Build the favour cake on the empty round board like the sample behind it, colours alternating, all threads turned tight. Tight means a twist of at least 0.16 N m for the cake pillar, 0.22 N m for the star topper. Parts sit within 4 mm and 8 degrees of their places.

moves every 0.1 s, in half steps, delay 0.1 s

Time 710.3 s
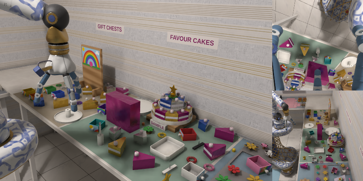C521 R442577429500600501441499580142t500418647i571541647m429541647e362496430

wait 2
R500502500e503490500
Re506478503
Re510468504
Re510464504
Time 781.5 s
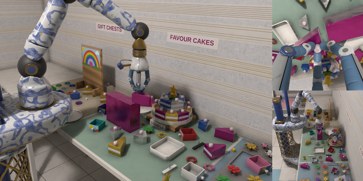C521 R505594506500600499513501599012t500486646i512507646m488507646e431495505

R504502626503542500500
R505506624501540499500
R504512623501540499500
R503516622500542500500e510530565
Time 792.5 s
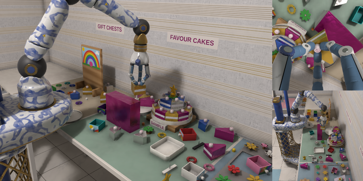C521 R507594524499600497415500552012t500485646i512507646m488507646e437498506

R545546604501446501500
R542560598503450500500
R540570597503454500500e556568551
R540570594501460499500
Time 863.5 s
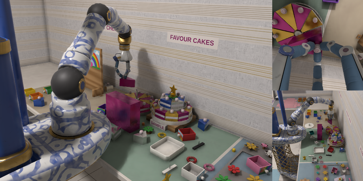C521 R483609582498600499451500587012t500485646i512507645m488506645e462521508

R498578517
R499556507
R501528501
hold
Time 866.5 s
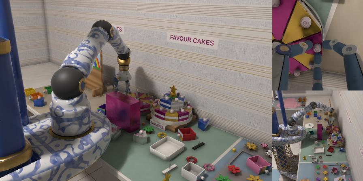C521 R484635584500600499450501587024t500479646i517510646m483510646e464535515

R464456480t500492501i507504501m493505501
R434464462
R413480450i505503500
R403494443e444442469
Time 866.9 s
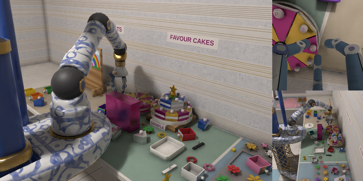C521 R474627579500600500450500587039t500472647i523513647m476514647e457521509

R403502443
R401502441
R401502441
R403504443500502500500
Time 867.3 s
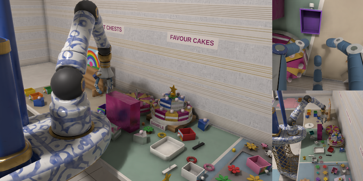C521 R456627568500600500451500587042t500471647i525514647m475515647e448514504

R401504441
R401504441
R400504443
R401506444
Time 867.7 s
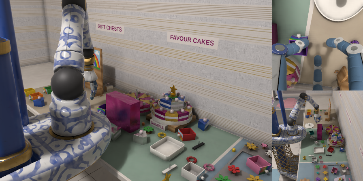C521 R435628556500600500452500587042t500471647i525514647m475515647e438507498

R410508447
R421508452
R441508466
R461506477
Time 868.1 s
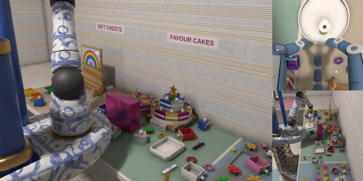C521 R417629545501600500452500588042t500471647i525514647m475515647e429504493

R480504489
R493500496501500501500
hold
hold
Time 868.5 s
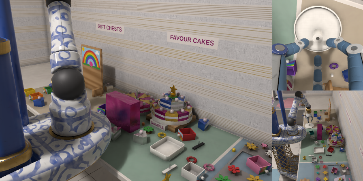C521 R411630542500600501452499588042t500471647i525514647m475515647e426504492

R500516500e492508509
R499530499t500501500i499500500m501499500e489516517
R499540499499500501500t500502500i498499500e489522523
R500542497e492524526
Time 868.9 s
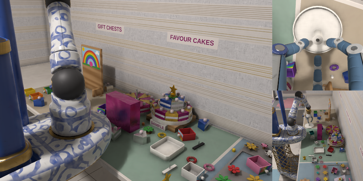C521 R411633542500600501452500587042t500472647i525514647m475515647e425506494

R501538499e493522521
R500528500t500503500i498499500m503498500e496516516
R500518500t500506500i496497500m505497500e497512511
R500510500i496497500m505497500e499506507
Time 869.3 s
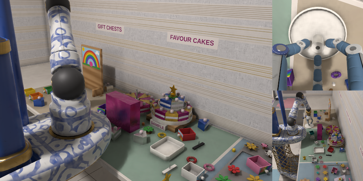C521 R411641541500600500452500587037t500474647i523513647m477514647e423510498

R501506499i496497500m504497500e500504503
Rt500504498i495497498m506497497e500502500
R500500500t500501500i498499500m501499500
Rm502499500
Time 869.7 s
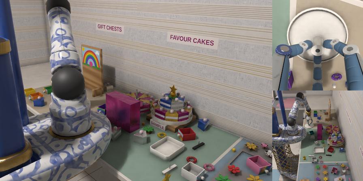C521 R411643541499600500452500587026t500479647i519510647m483510647e423511499

Rt500504499i494497498m505497499
Rt500510496i488493494m511493494
Rt500514494i484491491m516491491
Rt500509496i490494495m510494495
hold
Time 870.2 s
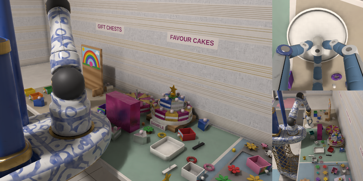C521 R411643541499600500452500587022t500481646i517510646m485509646e423511499

hold
R500474500
R503448500
R517422502
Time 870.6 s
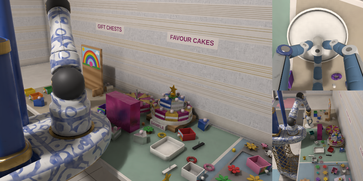C521 R411641542499600500452500587022t500481646i517510646m485509646e423510498

R536406512t500509496i489493495m510493495
R561406523499500499500t500511495i489491494m511492494
R581416528t500512494i488490493m512491493
R593422531t500513494m512490493
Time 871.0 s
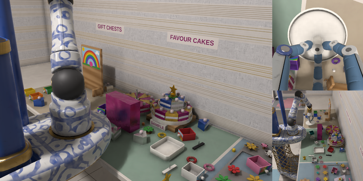C521 R418623544499600500452500587021t500480647i515510646m486510646e430501489

R594424532
R594424532i489490493
R595426533
R600440535i489489493m511489493
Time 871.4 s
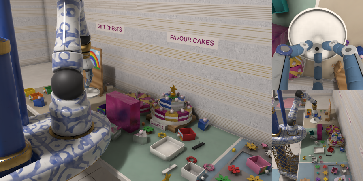C521 R437607550499600500451500587021t500480646i515510646m486510646e439497484

R607458536
R613480539
R615492541
R617500540
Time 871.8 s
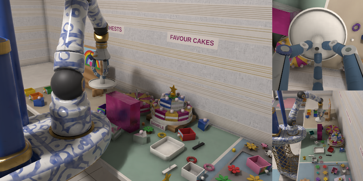C521 R459598558499600500451500587021t500480647i515509645m486509646e448498486

R617504540
R615514539i490489494m510489493e545546546
R610528539
R600542535
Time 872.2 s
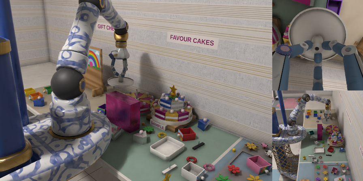C521 R484599566499600499451500587021t500480647i515509645m486509646e458506495

R585550529
R560544521
R536534515
R516518507t500514493i491489493m509489493
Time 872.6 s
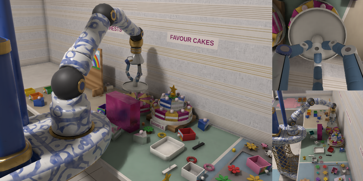C521 R502608572499600499451500587021t500480647i515509646m486509646e468519504

hold
hold
Rt500515493i491490494m508490494
hold
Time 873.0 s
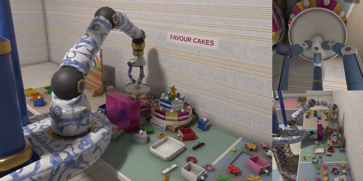C521 R504610573500600500451500587021t500479647i515508645m486508645e469521505

R497496503497500497500
R496494504493500496500
R497498503i492490495m507490495
R500502500496500499500
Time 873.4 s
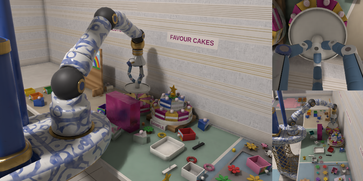C521 R503610574501600498451503587021t500479647i515508645m486508645e468522506

R501502499
R500502500
R499504499
R500504500
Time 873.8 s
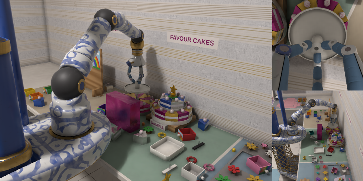C521 R503610574502600496451505587021t500479647i516508645m486508645e468523507

R500504500
R500504500
hold
Rt500516492i493490495m506489495
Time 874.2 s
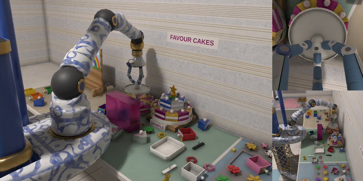C521 R503612574502600496451505587021t500479647i516508645m486508645e468523507

hold
hold
R500506500501500501500
R501514499
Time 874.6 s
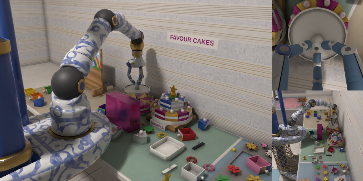C521 R503612574502600496451505587021t500479646i516508645m485508645e468523507

R501524499501500501500
R499532499
R499538499
R500534500
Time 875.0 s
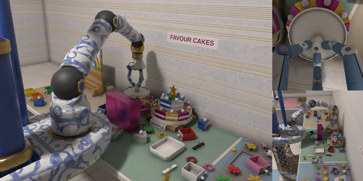C521 R503618574501600497451503587021t500479646i515508645m485507645e469525508

R500530500
R499528499
R500522500
R500514500i494489495
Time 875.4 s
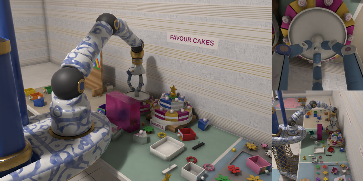C521 R503624574501600497451503587021t500479646i515508645m485507645e470528509

R500508500
R499504499t500512495i495493497m505493497
Rt500504498i498498499m502497499
Rt500499500i500501500m499500500
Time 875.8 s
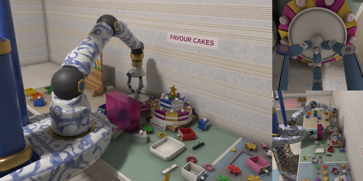C521 R503626574501600497451503587021t500479646i516508645m485508646e470528510

Rt500499500i501500500m499500500
Rt500499500i502500500m498501500
Rt500498500i503501500
Rt500495500i506503500m493504500
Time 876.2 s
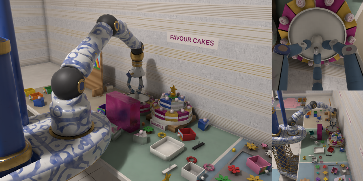C521 R503626574501600497451503587026t500476647i517509646m483509646e470528510

Ri506504500
Rt500498500i505503501m494504501
hold
Ri501501501
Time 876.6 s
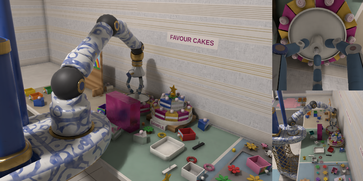C521 R503626574501600497451503587039t500472647i524513646m477513647e470528510

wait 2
R501476499
R506450497t500503500i497499500m503499500
R521426484501496501500t500503499i496498499m504498499
R543418469501492501500t500508497i490495496m509495496
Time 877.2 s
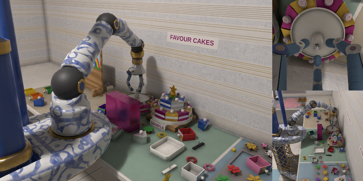C521 R503621573501600497451503587038t500473647i523513647m477513647e470526508

R567420450503488500500t500502499i497498499m502499499
R579430443503484500500t500505499i494496498m506496498
R586434439503484500500t500499501i501500501m499500501
R588436437503484500500t500498502i504502502m497502502
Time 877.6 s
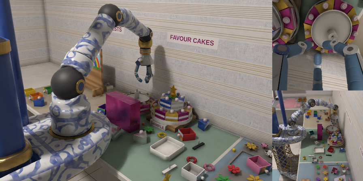C521 R518603563501600500443501582023t500479645i516509645m483509644e476515497

R586438436503484500500
R589444433503482500500e532488464
R595466433503482500500t500499500e536498468
R596488431503482500500
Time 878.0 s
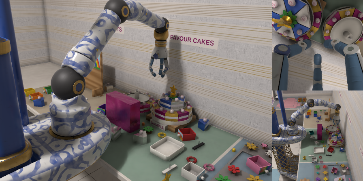C521 R537591550500600502433498574031t500476647i520512647m480512647e484513488

R600498427503482500500
R600502427504480498500
R599508429503480497500
R596522431503482497500
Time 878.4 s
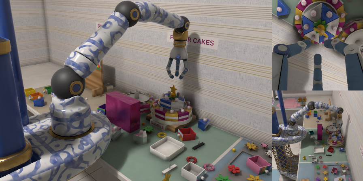C521 R558591535500600505423497564032t500476647i521512647m480512647e495517481

R581552442503486497500
R567584453504488498500
R556600459501490499500
R554602461501494499500
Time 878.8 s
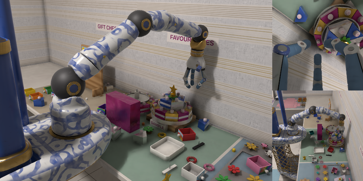C521 R572601524500600507417496556032t500476647i521512647m480512647e504524478

R552598464501496499500
R547588468
R535568475
R524544484
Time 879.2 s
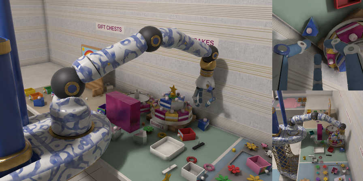C521 R583621516499600508415495553032t500476647i521512647m480512647e513538476

R511522491
hold
hold
hold
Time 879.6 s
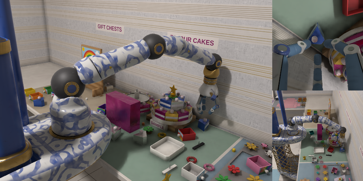C521 R586627514500600508415496553032t500476647i521512647m480512647e516543475

R506514506
R511528508500500497500t500501500i499500500
R511540508t500504498i495497498m505497498
R509540505501500499500t500502500i498499500m501499500
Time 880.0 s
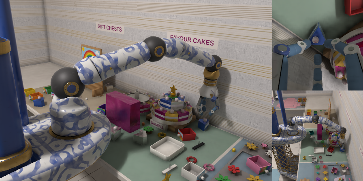C521 R588630515501600508415497553032t500476647i521512647m480512647e516546476

R506536506501500499500t500503499i496498498m504497498
R503530503t500500501i500500501m500500501
R500520500t500504501i497498501m503498501
R500512500
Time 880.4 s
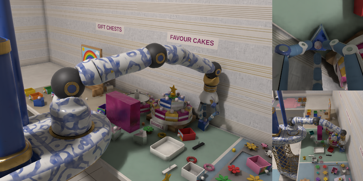C521 R589638516502600508415497553024t500479646i517510646m483510645e518552476

Rt500505500i496498500m504498500
Rt500504498i496498498m504498498
Rt500507497i492495496m508495496
Rt500504500i497498500m503498500
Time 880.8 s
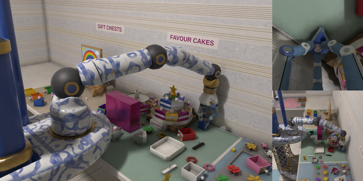C521 R589639516502600508415497553015t500485646i513508646m486508646e518553476

Rt500502499i497498499m503498499
Rt500506497i492496496m508496496
Rt500509495i488493493m512494493
Rt500508496m511494494
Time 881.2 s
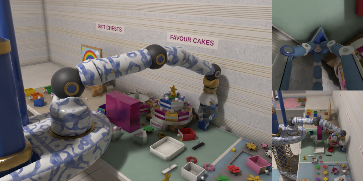C521 R589639516502600508415497553013t500486646i512507646m487507646e518553476

Ri489494494
hold
hold
R499478499
R499452499
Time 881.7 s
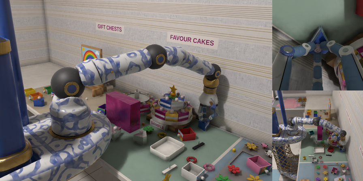C521 R589639516502600508415497553012t500486646i512507646m488507646e518552476

R493422502
R485404507
R469394515
R455392521
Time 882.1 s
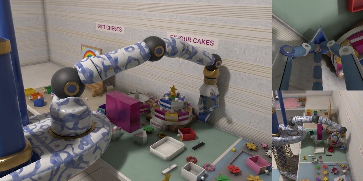C521 R587623517502600508415497553012t500486646i512507646m488507646e514539476

R448394525e453420508
R448396525e453430508
R447396524e453436505
R445396525
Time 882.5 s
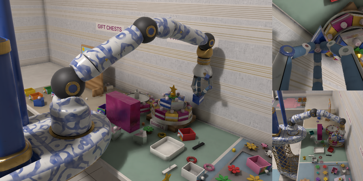C521 R578603521502600508415498553012t500486646i512507646m488507646e506526477

R441404527499496501500
R431416534499494501500
R415448540499488501500
R401478549497484503500
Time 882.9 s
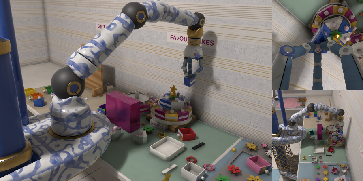C521 R565583527502600508414498551012t500486646i512507646m488507646e496514477

R398496560497482503500
R405502567497482503500
R414514575499482501500
R421528579499482501500
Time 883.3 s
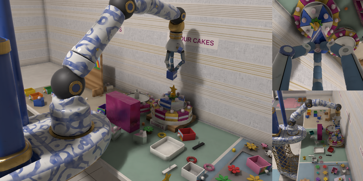C521 R545580539500600507409498541012t500486646i512507646m488507646e486507479

R431552575499484501500
R439570569499486501500
R441580565499486501500
R443578562500488503500
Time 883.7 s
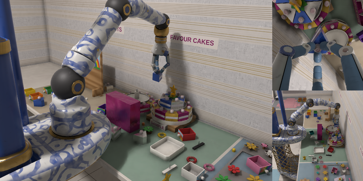C521 R530591555499600505404497530012t500486646i512507646m488507646e482511488

R447576558501490501500
R456568549500492500500
R467552535
R478536523
